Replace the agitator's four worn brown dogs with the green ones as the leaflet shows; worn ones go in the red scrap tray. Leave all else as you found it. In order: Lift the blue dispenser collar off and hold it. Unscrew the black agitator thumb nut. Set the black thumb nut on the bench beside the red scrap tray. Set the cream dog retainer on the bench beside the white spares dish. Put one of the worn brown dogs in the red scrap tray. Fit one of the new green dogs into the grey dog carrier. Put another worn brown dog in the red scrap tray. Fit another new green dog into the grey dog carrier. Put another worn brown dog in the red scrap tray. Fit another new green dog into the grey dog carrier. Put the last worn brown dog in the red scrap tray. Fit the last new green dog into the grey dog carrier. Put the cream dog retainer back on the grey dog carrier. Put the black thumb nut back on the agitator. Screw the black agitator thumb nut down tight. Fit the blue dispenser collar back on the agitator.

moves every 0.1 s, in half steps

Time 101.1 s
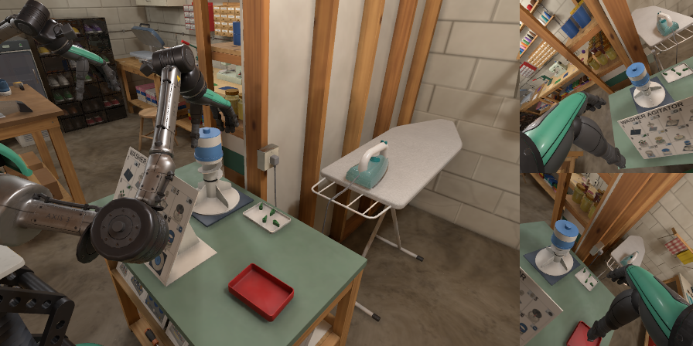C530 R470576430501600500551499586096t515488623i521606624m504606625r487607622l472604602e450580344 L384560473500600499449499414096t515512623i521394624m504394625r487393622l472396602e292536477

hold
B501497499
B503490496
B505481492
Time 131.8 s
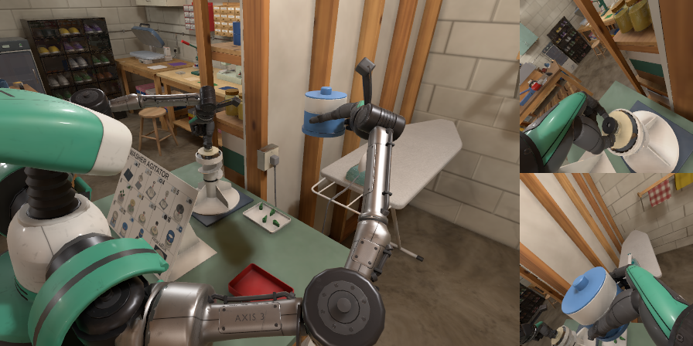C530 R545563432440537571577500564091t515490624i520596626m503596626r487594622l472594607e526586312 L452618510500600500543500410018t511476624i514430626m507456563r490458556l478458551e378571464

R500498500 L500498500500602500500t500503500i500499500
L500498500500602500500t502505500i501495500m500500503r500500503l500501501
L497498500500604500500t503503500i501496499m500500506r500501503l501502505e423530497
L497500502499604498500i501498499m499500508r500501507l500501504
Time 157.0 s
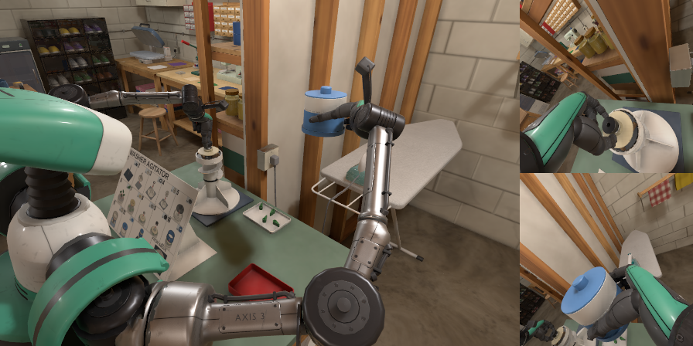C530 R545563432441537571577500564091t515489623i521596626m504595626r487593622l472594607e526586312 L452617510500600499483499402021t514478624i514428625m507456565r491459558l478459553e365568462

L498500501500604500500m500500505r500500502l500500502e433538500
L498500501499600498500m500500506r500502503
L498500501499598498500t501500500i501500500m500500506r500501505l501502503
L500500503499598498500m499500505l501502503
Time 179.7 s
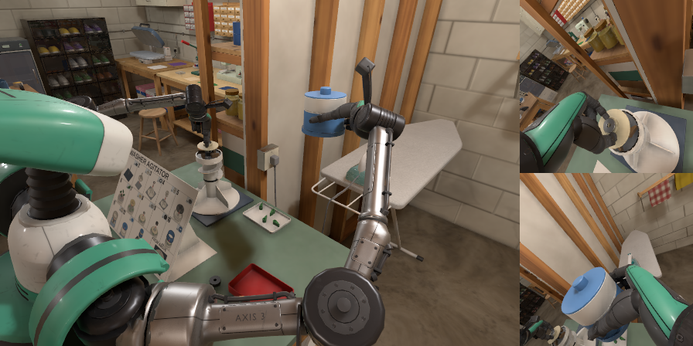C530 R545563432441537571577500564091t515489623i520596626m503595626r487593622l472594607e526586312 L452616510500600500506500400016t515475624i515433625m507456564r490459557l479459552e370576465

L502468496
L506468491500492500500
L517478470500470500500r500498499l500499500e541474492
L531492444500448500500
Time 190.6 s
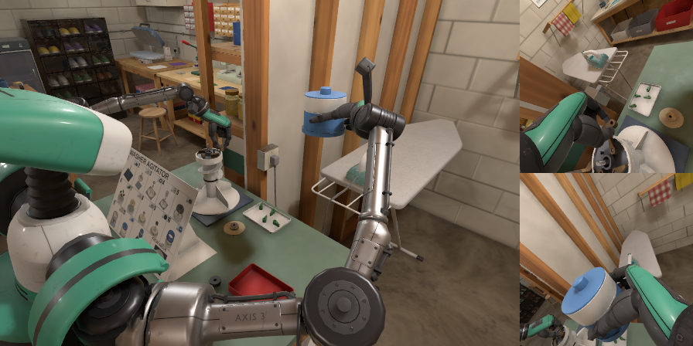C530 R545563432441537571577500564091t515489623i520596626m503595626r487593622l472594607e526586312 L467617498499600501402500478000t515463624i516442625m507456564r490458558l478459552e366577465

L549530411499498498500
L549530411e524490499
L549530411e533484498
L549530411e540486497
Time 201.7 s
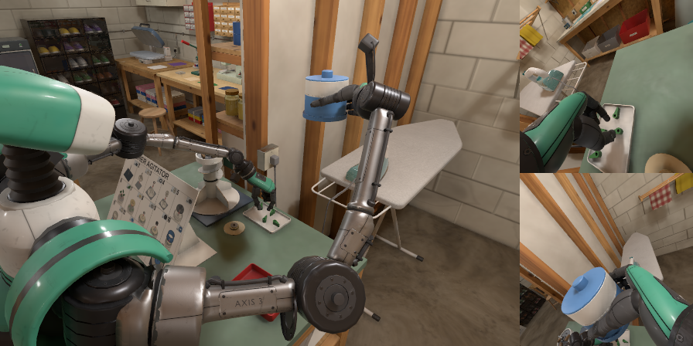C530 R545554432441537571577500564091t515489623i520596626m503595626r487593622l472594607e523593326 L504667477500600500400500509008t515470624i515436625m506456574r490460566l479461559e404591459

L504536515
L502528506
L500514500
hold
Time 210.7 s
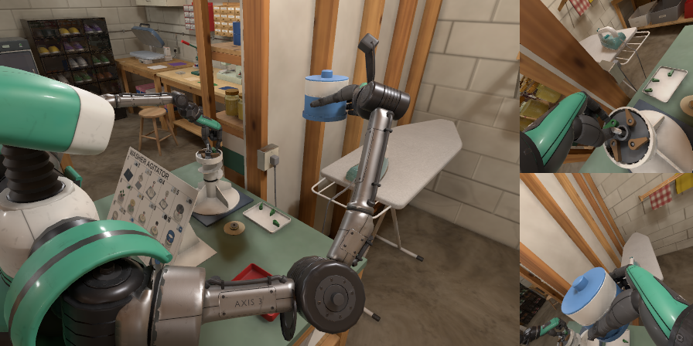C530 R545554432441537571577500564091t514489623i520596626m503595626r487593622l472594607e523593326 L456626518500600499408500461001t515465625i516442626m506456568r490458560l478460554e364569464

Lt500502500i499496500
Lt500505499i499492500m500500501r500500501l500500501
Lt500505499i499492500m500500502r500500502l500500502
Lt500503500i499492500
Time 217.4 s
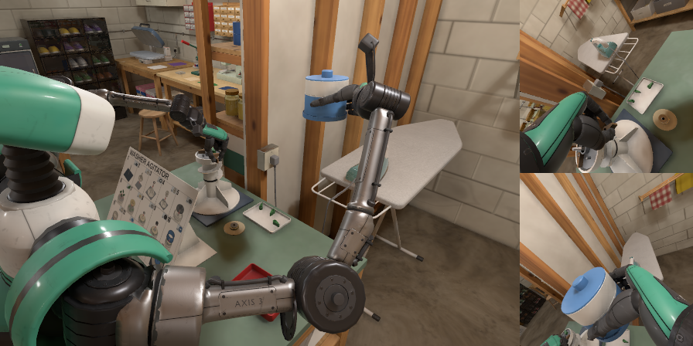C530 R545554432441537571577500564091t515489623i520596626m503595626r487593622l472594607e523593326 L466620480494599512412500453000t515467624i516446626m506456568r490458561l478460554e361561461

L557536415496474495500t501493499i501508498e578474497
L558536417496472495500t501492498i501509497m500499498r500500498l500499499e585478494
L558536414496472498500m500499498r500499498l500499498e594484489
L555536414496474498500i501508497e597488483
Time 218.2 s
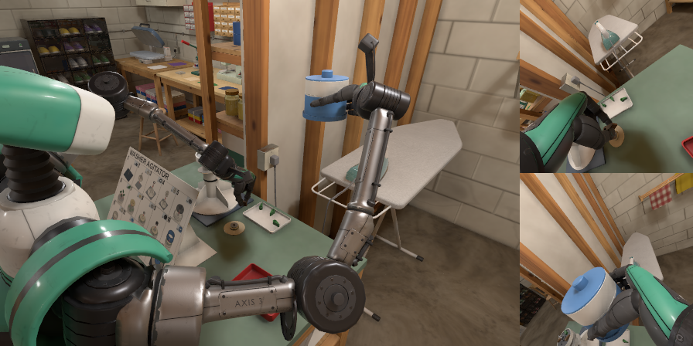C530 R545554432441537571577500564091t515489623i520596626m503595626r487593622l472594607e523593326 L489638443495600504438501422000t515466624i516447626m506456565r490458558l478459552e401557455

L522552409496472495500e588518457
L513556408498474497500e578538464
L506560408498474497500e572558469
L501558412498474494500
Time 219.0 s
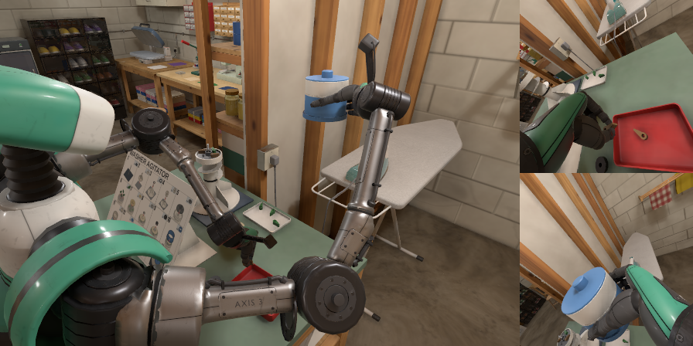C530 R545554432441537571577500564091t514489623i520596626m504595626r487593622l472594607e523593326 L493663407500600500470500405000t515466624i516447626m506456565r490458558l478459552e430576438

L500538480499494498500e509562496
L498526494t501494498i501505498e500542503
Lt501495499m500500501r500501501l501500501
Lm500500502
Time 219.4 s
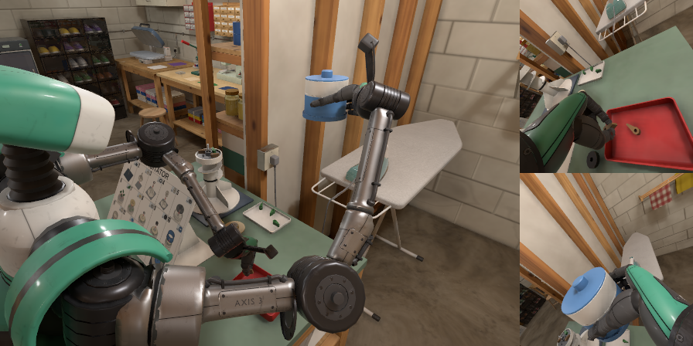C530 R545554432441537571577500564091t514489623i520596626m504595626r487593622l472594607e523593326 L493668405500600500472500404001t515467624i516446626m506456566r490458559l479459553e431586437

Lr500501502l501501502
Lt500495499
hold
hold
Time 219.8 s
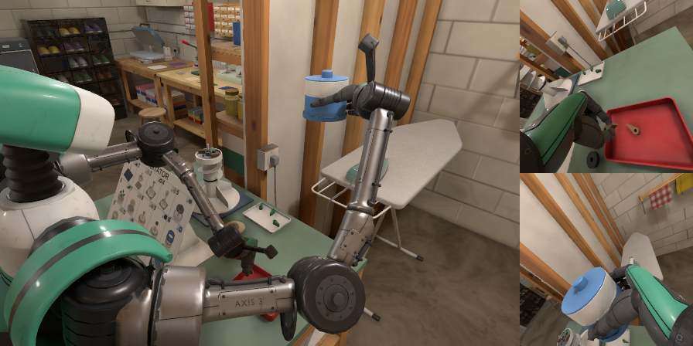C530 R545554432441537571577500564091t514489623i520596626m504595626r487593622l472594607e523593326 L493667405500600500472500404001t515467625i516447626m506456567r490459560l479460554e431586437

L496514498e498522501
L494530495e495544504
L494540495e494554502
L496540498e493552500
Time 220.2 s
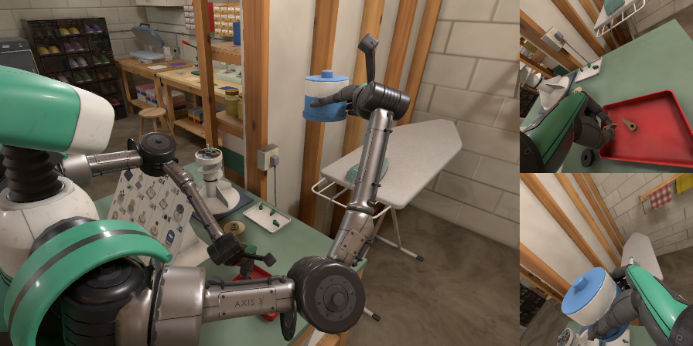C530 R545554432441537571577500564091t514489623i520596626m504595626r487593622l472594607e523593326 L492674405500600500472500404001t515467625i516447626m506456567r490459560l479460554e431593438

L500534500e493542500
L500528500t501496499i501504499m500500501e496532498
L499516498t500499500i500501500e498518497
Lt500501500i500499500m500500499
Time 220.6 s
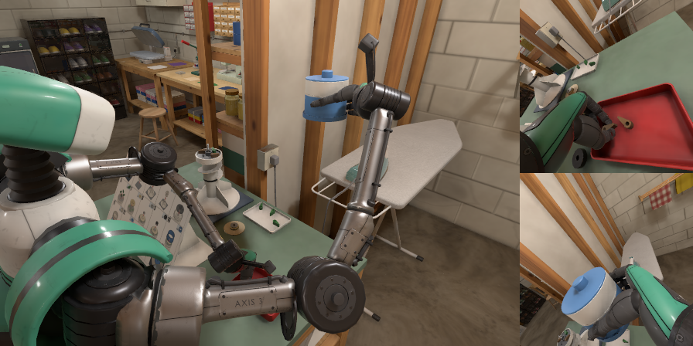C530 R545554432441537571577500564091t514489623i520596626m504595626r487593622l472594607e523593326 L492679405500600500472500404002t515467625i517446626m506456568r490459560l479460554e430600437

Lt500502500m500500499
Lt500502500i500498500
Rt502535504 Lt500503500i499497500
Lt500505500i499493500m500500501r500500501l500500501
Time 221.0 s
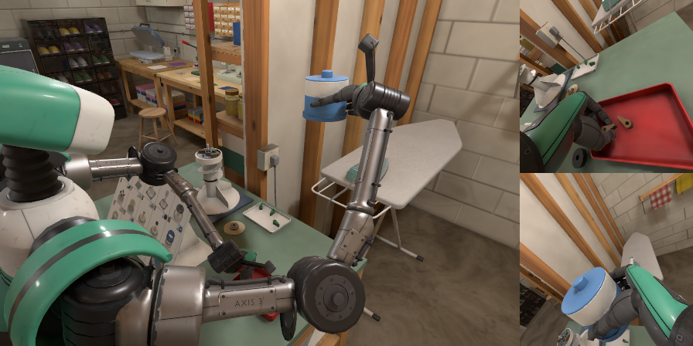C530 R545554432441537571577500564091t515489623i520596626m504595626r487593622l472594607e523593326 L492679404500600500472500404005t515470625i516444626m506456567r490459560l479460555e429600437

Lt500503500i499492500m500501503r500500502l500500502
Lt500499500m500501505r500501504l500501503
Lm500501505
Lr500501503l500501503
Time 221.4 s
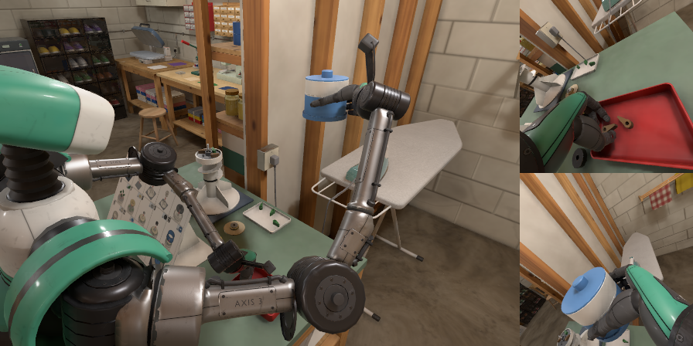C530 R545554432441537571577500564091t515489623i520596626m504595626r487593622l472594607e523593326 L492679404500600500472500404009t515471625i515437626m507457571r491460564l479461557e429600437

Lm500500502
Lm500500502
Lr500500501
hold
L500496500
L500484500
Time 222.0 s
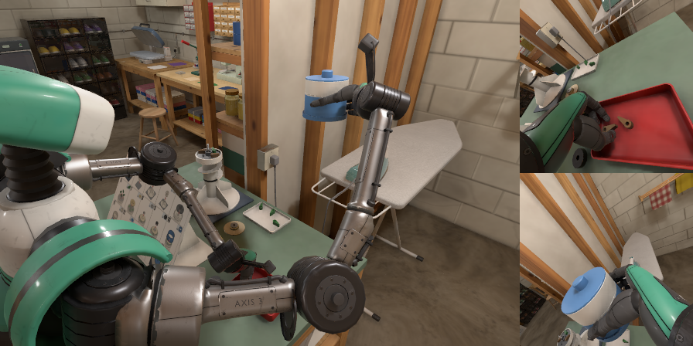C530 R545554432441537571577500564091t515489623i520596626m504595626r487593622l472594607e523593326 L492679404500600500472500404009t515470625i515436626m507457574r491460566l479461559e429600437

L498468501
L498454501
L503446508501502502500t500501500
L519454528504516505500
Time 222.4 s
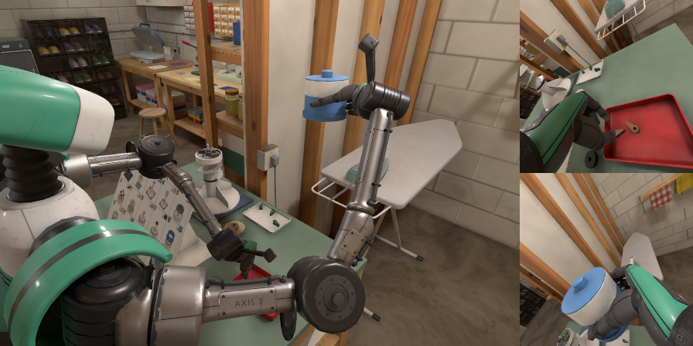C530 R545554432441537571577500564091t515489623i520596626m504595626r487593622l472594607e523593326 L492669406499600501469500405009t515470625i515436626m507457574r491460566l479461559e429596440

L537468553506532508500e488462521
L550484570507542510500e484464525
L555494581507546510500e482472523
L556498585510548510500e480480520
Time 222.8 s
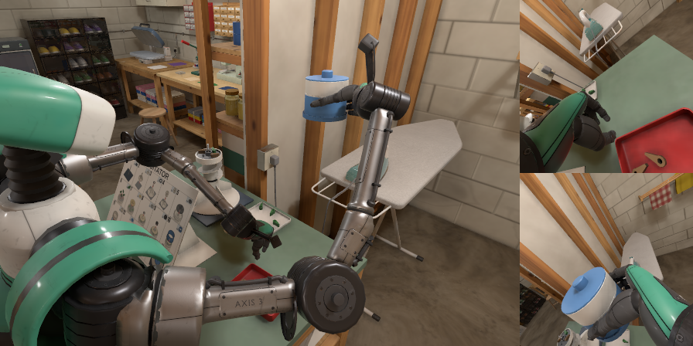C530 R545554432441537571577500564091t515489623i520596626m504595626r487593622l472594607e523594326 L503666422493600507441502419009t515471625i515436626m507457574r491460566l479461559e426589444

L555496587510550510500e482486519
L547498590508552511500e480488520
L539500593507552510500e478494521
L533498598512552506500e472494523
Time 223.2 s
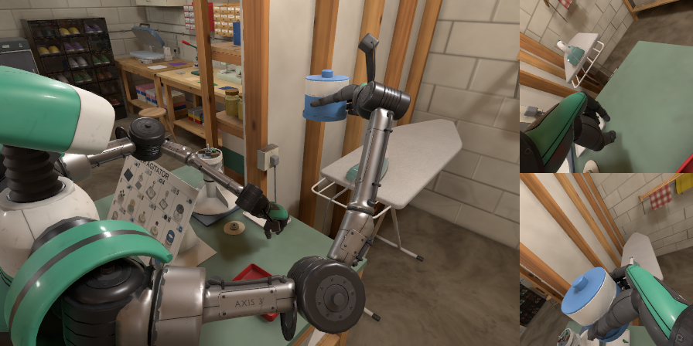C530 R545553432441537571577500564091t515489623i520596626m504595626r487593622l472594607e523593326 L513665443489598517415500448009t515471625i515436626m507457574r491460566l479461559e422586448

L521500599512554503500e472500526
L511500599514554502500e466498528
L504500602513552500500
L495500601513550500500
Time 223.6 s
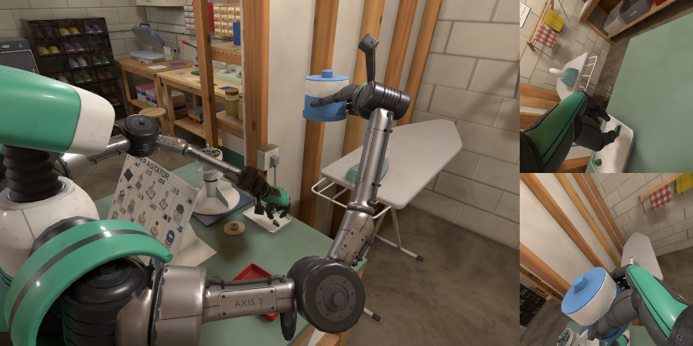C530 R545554432441537571577500564091t515489623i520596626m504595626r487593622l472594607e523593326 L515665465497595530401501485010t515471625i515436626m507457574r491460566l479461559e415586453

L490502600513550500500
L491500592513546500500
L493500580510540500500
L493510565508534501500
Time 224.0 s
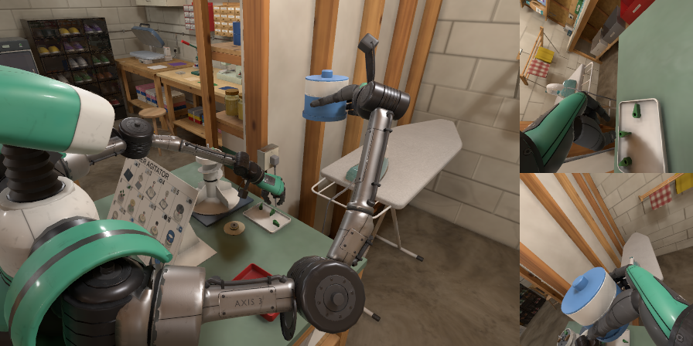C530 R545554432441537571577500564091t515489623i520596626m504595626r487593622l472594607e523593326 L513665484507592538401501517010t515471625i515436626m507457574r491460566l479461559e410589456

L495524551507526500500
L496530531504516499500
L497530512
L500520503
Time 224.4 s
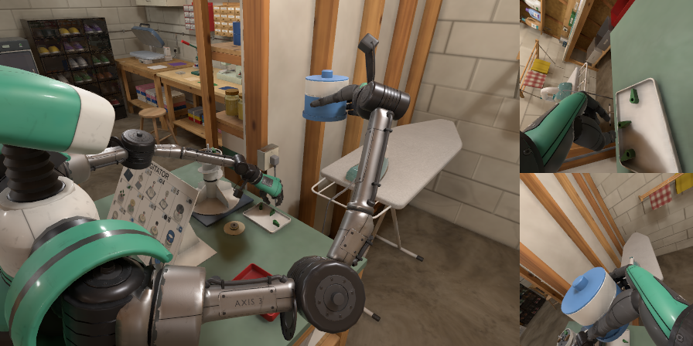C530 R545554432441537571577500564091t515489623i520596626m504595626r487593622l472594607e523593326 L512672490510592539404500526010t515471625i515436626m507457574r491460566l479461559e410598455

hold
hold
hold
hold
Le503492500
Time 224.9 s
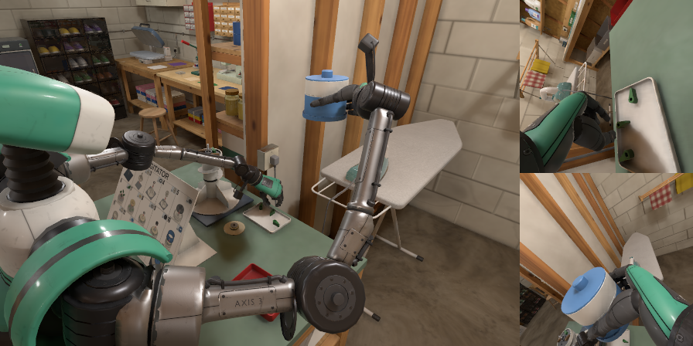C530 R545554432441537571577500564091t515489623i520596626m504595626r487593622l472594607e523593326 L513672490511591539404500526010t515471625i515436626m507457574r491460566l479461559e410598455

L499500498e507482500
Le509478498
Le512476496
Le512478496
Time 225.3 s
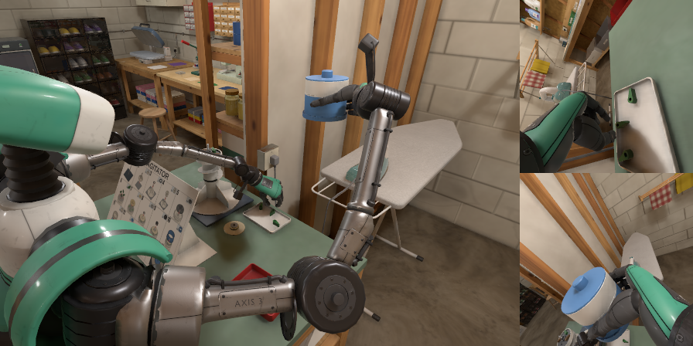C530 R545554432441537571577500564091t515489623i520596626m504595626r487593622l472594607e523593326 L513672490511591539404500526010t515471625i515436626m507457574r491460566l479461559e412594455

Le509482496
hold
hold
hold
hold
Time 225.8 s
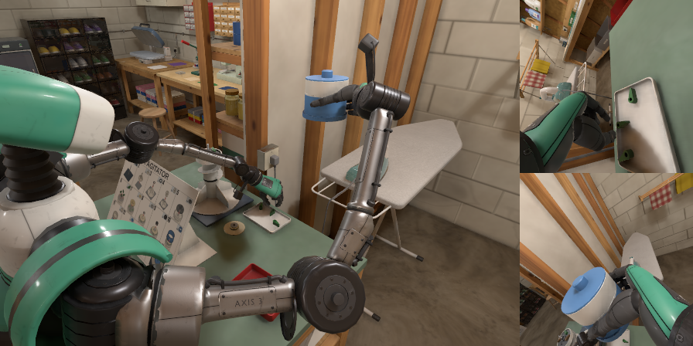C530 R545554432441537571577500564091t515489623i520596626m504595626r487593622l472594607e523593326 L513672490511591539403500526010t515471625i515436626m507457574r491460566l479461559e413592454

L500512497
L501524494
L501528494500502500500
L500524497
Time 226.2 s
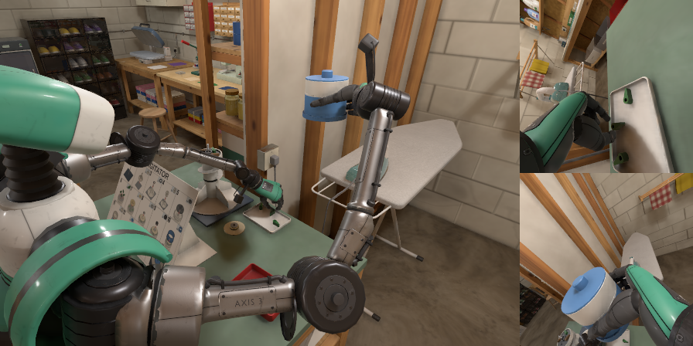C530 R545554432441537571577500564091t515489623i520596626m504595626r487593622l472594607e523593326 L513676489511591539404500527010t515471625i515436626m507457574r491460566l479461559e414595453

L499522498
L499516498
L498510501
hold
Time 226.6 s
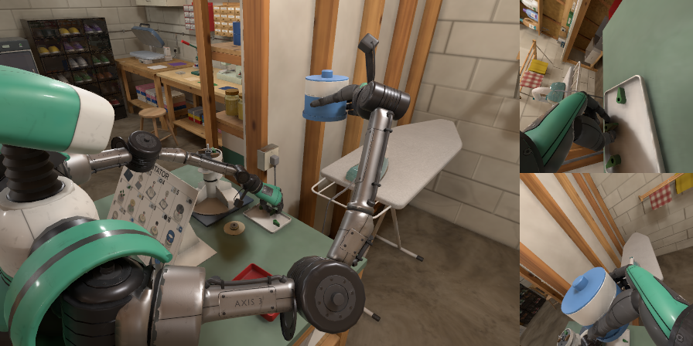C530 R545554432441537571577500564091t515489623i520596626m504595626r487593622l472594607e523593326 L513680489511591539404500527009t515471625i515437626m507457574r491460566l479461559e414598452

hold
Lt500496500i500504500
Lt500494500i500506500
Lt500494500i500507500
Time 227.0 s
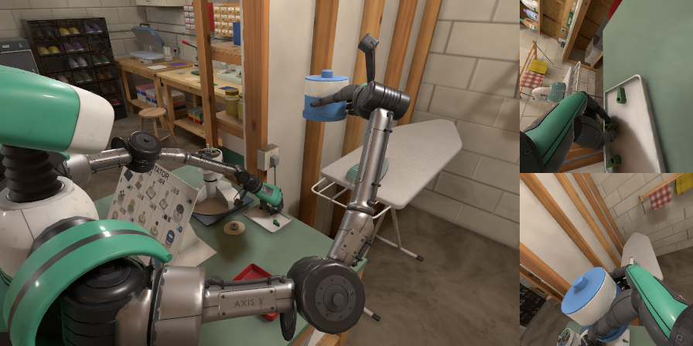C530 R545554432441537571577500564091t515489623i520596626m504595626r487593622l472594607e523593326 L513680489511591539404500527006t515468625i515438626m507457574r491460566l479461559e414598452

Lt500494500i501508500
Lt500494499i501508499
L497504500t500498499i501506498
Lt501494498i502509497m500500498r500500499l500500499
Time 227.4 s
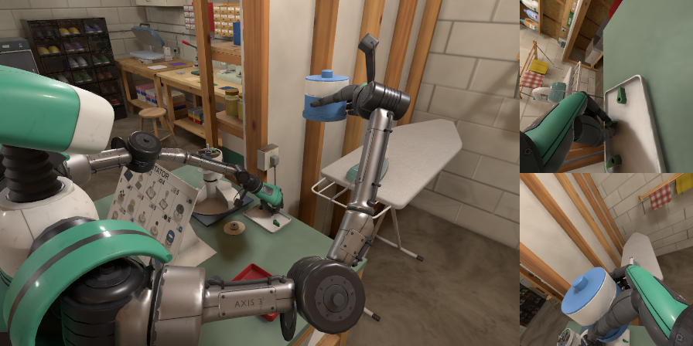C530 R545554432441537571577500564091t515489623i520596626m504595626r487593622l472594607e523593326 L513680489511591539404500527000t515465625i516442627m507457574r491460566l479461559e414598452

Lt501492497i502510496m500500497r500500497l501500497
hold
Li501509497m500500497r500500497
Lm500500497r500500497l500500498
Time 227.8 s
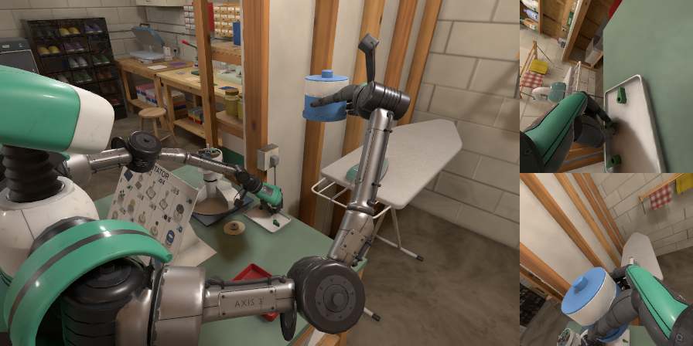C530 R545554432441537571577500564091t515489623i520596626m504595626r487593622l472594607e523593326 L513680489511591539404500527000t515464624i516443626m507457571r491460563l479461557e414598452

hold
Lm500500497r499500497l500499498
hold
L496500498
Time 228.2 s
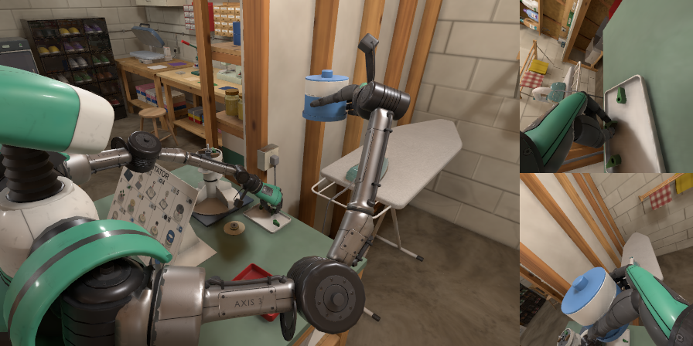C530 R545554432441537571577500564091t515489623i520596626m504595626r487593622l472594607e523593326 L513680489511591539404500527000t515464624i516443626m507456568r490460560l479460554e414598452

L492496496501496502500m500499498r500499499l500499499
L489496496501484502500
L488496494500474500500t501493498r500498499
L488498494500470500500e534438479
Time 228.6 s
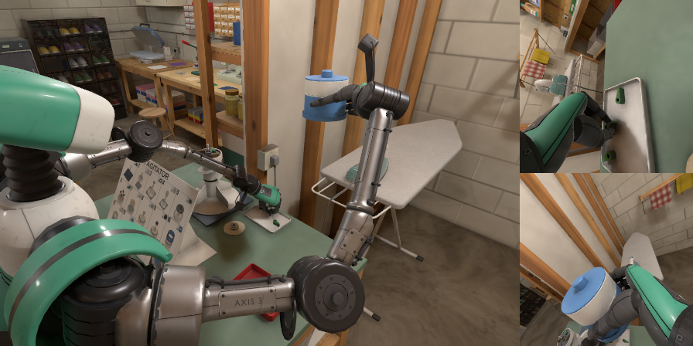C530 R544554432441537571577500564091t515489623i520596626m504595626r487593622l472594607e523593326 L510679488506591541401500514000t515464624i516443626m507455566r490459559l478459553e416590452

L486498495500470500500e530450477
L486498495500470500500e515470486
L485496494500466500500e500488500
L485498494500462500500t501494499i501507498e492502506
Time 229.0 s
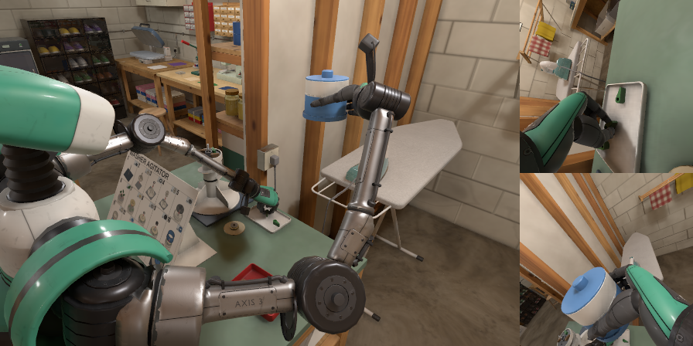C530 R545554432441537571577500564091t515489623i520596626m504595626r487593622l472594607e523593326 L507679486496591541400499491000t515465624i516443626m507455566r490458559l478459553e420583449

L485498494502462499500t501495499m500501501e493510508
L487498492502464499500t501494499r500500501l501500501e492512506
L487498492502464499500i501506498e494516505
L486498491500464500500m500500501e497518502
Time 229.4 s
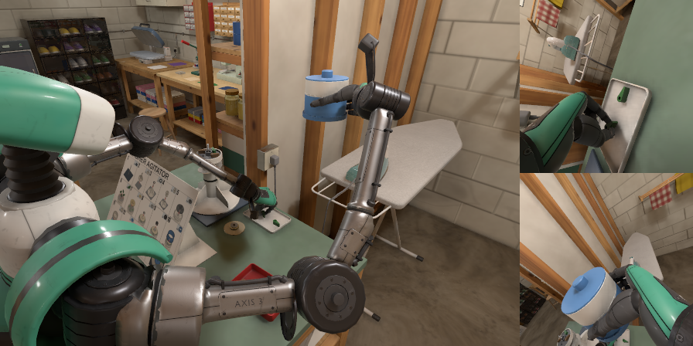C530 R545554432441537571577500564091t515489623i520596626m504595626r487593622l472594607e523593326 L504679485487591539406500467000t515465625i516443626m507456567r490458559l479459554e418586451

L484498492500464500500e500520500
L485500494500466500500e500520497
L489504496500476500500e505520496
L495506496500486500500t501496499i501504499e505516496
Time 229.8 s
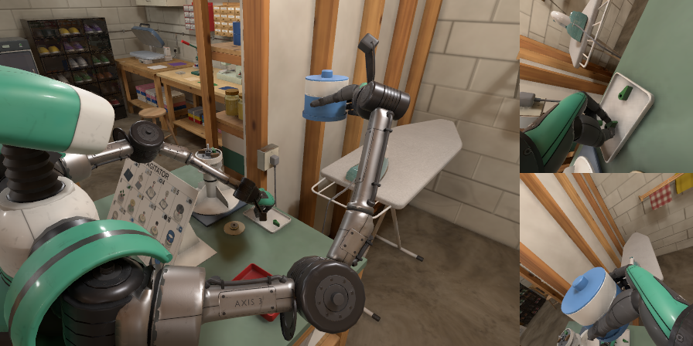C530 R545554432441537571577500564091t515489623i520596626m504595626r487593622l472594607e523593326 L501680484478591534417500445000t515465625i516443626m507456568r490458560l479459554e418590451

L497502500t500499500i500501500
Lt500501500i500499500
Lt500502500i500499500
Lt500502500i500498500
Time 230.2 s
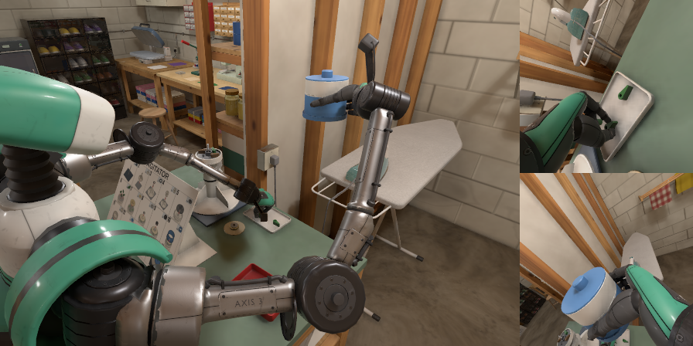C530 R545554432441537571577500564091t515489623i520596626m504595626r487593622l472594607e523593326 L501680484477591534417500444003t515466625i516441626m507456568r490458560l479459554e418591451

Lt500503500i499497500
Lt500506499i499492499m500500502r500501502l500501501
Lt500504500m500501503r500500502l500501503
Li500496499m500501504r500500502l500501504
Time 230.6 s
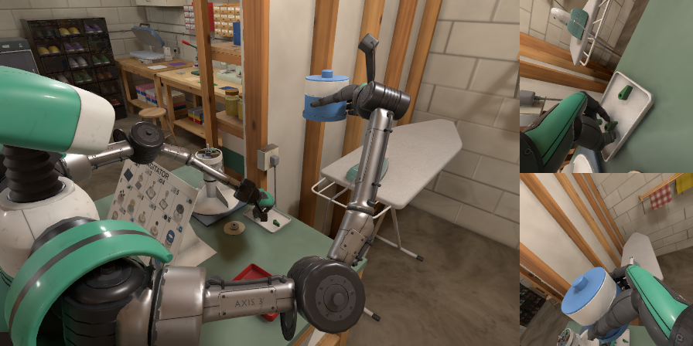C530 R545554432441537571577500564091t515489623i520596626m504595626r487593622l472594607e523593326 L501680484477591534417500444011t515471625i515435625m507457570r490459561l479460556e418591451

Lt500499500m500501503r500500502l500501504
Li500501500r500500502l500500502
Li500501500m499500502r500500502l500500501
Lr500500502
Ll501500501
Lm500499501
L500496500r500501501
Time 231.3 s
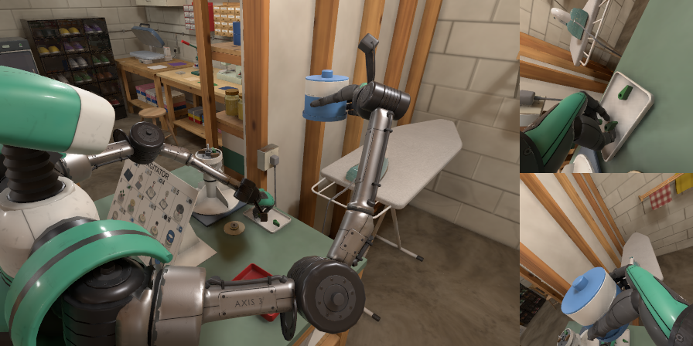C530 R545554432441537571577500564091t515489623i520596626m504595626r487593622l472594607e523593326 L501680484477591534417500444009t515470625i515435625m506457574r490459565l479461560e418591451

L500486500
L499478498497500500500r500501501e490498510
L497478500496502498500e479500516
L497480502491504494500e474498519
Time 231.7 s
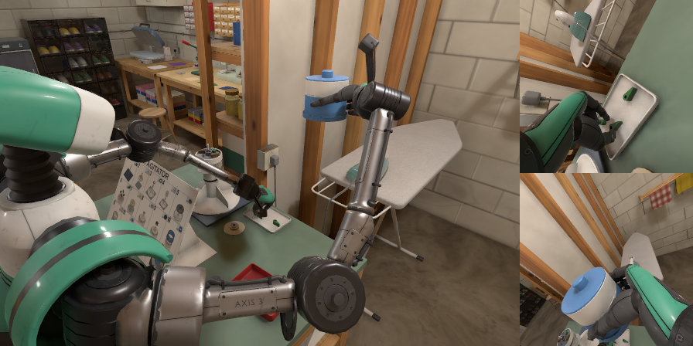C530 R545554432441537571577500564091t515489623i520596626m504595626r487593622l472594607e523593326 L501676483478592533417500444010t515470625i515435625m506457574r490460566l479461560e416590453

L496482505483506490500
L495484506478508487500
L496484508478508487500
L498484507480508487500
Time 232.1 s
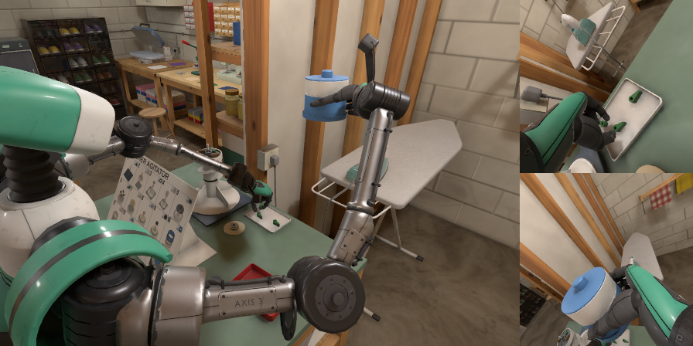C530 R545554432441537571577500564091t515489623i520596626m504595626r487593622l472594607e523593326 L500673485489598519414500449010t515470625i515435625m506457574r490460566l479461560e408589457

L498490504
L498496501496502498500
hold
L499500498
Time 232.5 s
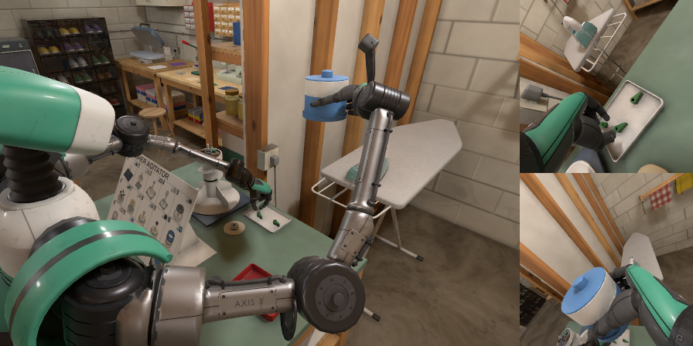C530 R545554432441537571577500564091t515489623i520596626m504595626r487593622l472594607e523593326 L500672485491598515413500451010t515470625i515435625m506457574r490460566l479461560e406589459

hold
hold
L499512498500502500500
L499524496t500497499i500502499
L499528496500502500500t501492498i501506498m500500497r500500498l500500498
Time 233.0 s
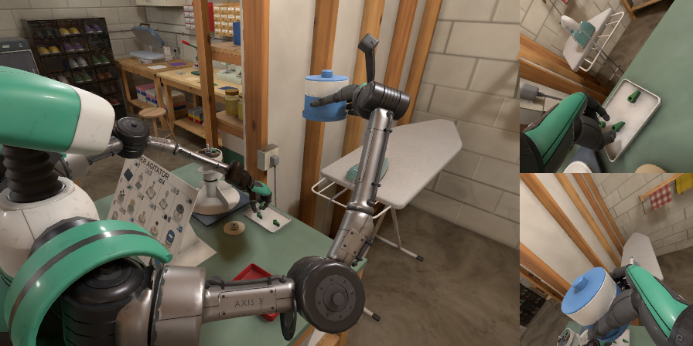C530 R545554432441537571577500564091t515489623i520596626m504595626r487593622l472594607e523593326 L500675484491598515413500451009t515470624i516436625m506457574r490460566l479461560e406591458

L499524498500502500500t500498500i500501500m500500501r500499500l500501500
L499522498t500496499i500503500m500500499r500500499l500500499
L499518498t500497499i500503500m500500497r500500497l500500497
L500508500t499504501i499499501m500500501r500500501l500500501
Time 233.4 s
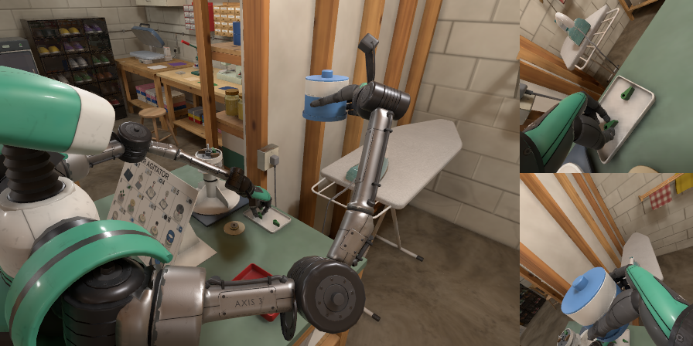C530 R545554432441537571577500564091t515489623i520596626m504595626r487593622l472594607e523593326 L500680484491598515412500452002t515465623i516439624m506457572r490460564l479461558e407594458

Lm500500502
Li499496501m500500502r500500502l500500502
Lt500498500i500502500m500500501r500500501
Lt501494500i501505500
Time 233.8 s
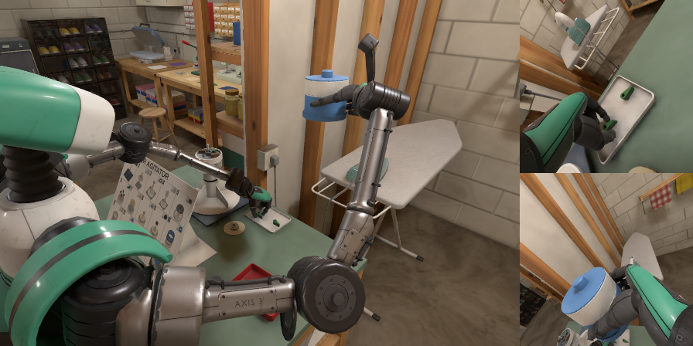C530 R545554432441537571577500564091t515489623i520596626m504595626r487593622l472594607e523593326 L500680484492598516412500452007t514469625i515437626m506457574r490460566l478461559e407594458

Lm500500501
Lt500495500i500505500
Li500504500
Lt500496498i500505498m500500499r500500499
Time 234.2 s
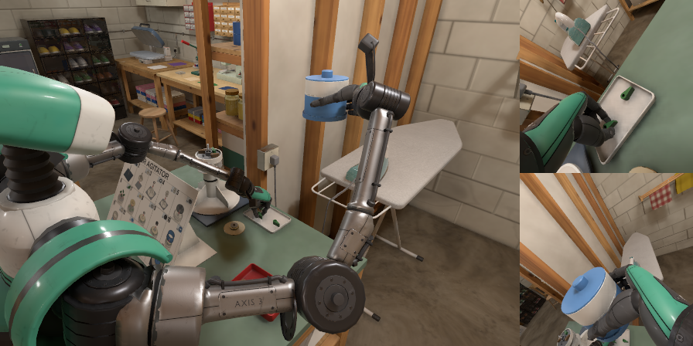C530 R545554432441537571577500564091t515489623i520596626m504595626r487593622l472594607e523593326 L500680484492598516412500452000t515464625i516441626m506457574r490460566l478461559e407594458

Lt501492497i501508497m500500497r500500497l501500497
hold
Lt501493499i501506499m500500497r500500497
Lt501495499i501505499m500500497r500500497l500499498
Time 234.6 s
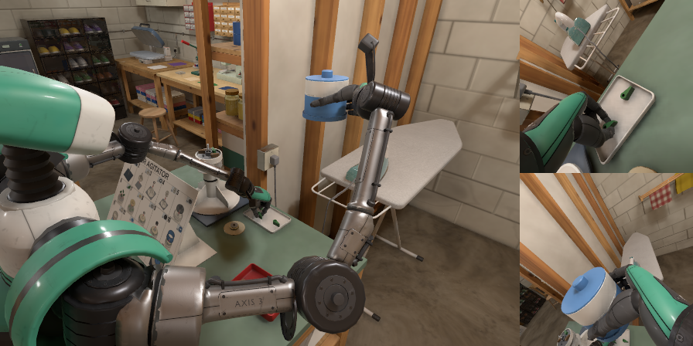C530 R545554432441537571577500564091t515489623i520596626m504595626r487593622l472594607e523593326 L500680484492598516412500452000t515464624i516442625m506457572r490460563l479461557e407594458

Lm500500497
L500498500t501494498m500500497r499499498
L500486500e498486501
L500466500e494476505
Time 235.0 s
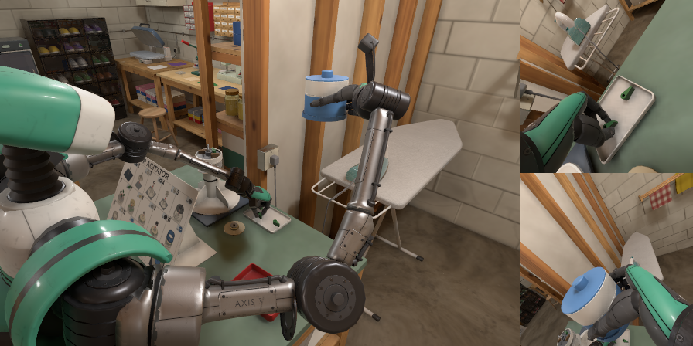C530 R545554432441537571577500564091t515489623i520596626m504595626r487593622l472594607e523593326 L500679484492598515412500452000t515464625i516442626m507456568r490459561l479460555e407593458

L498446501e489468508
L496436501e480464510
L484426505500502500500e471456514
L470418513500504500500
